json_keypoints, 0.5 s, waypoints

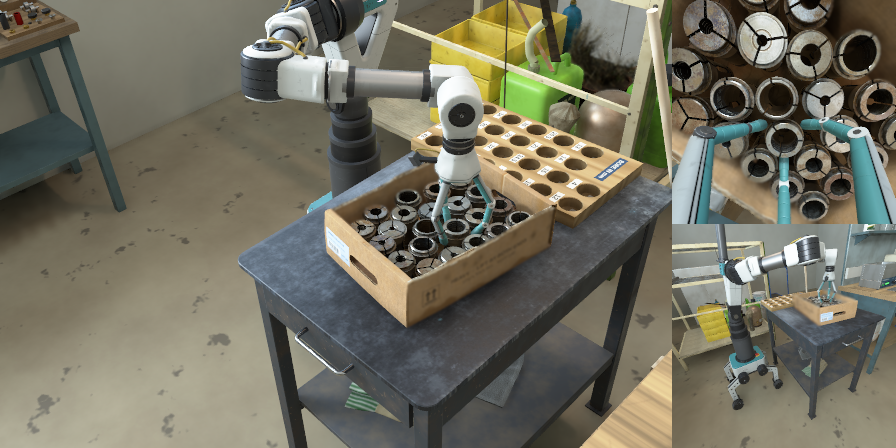R 641 -320 856, 0 1 -100, -5 100 1, 59, tips 0 -36 200, 31 18 199, -31 18 199. Base. Camera 1325 -1201 1771, -60 50 -62, 68 73 -8
{"arm": {"points": [641.6, -320.4, 975.6, 643.2, -358.9, 855.4, 639.2, -280.4, 855.9], "thumb": [0.0, -35.7, 199.6], "index": [30.8, 17.8, 199.4], "middle": [-30.9, 17.9, 199.5]}, "base": [0.0, 0.0, 0.000]}

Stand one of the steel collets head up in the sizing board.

{"arm": {"points": [641.5, -320.5, 982.4, 642.5, -348.1, 862.2, 639.7, -291.4, 862.6], "thumb": [0.0, -12.9, 193.4], "index": [3.2, 1.8, 190.9], "middle": [-2.5, 1.2, 191.1]}, "base": [0.0, 0.1, 0.000]}
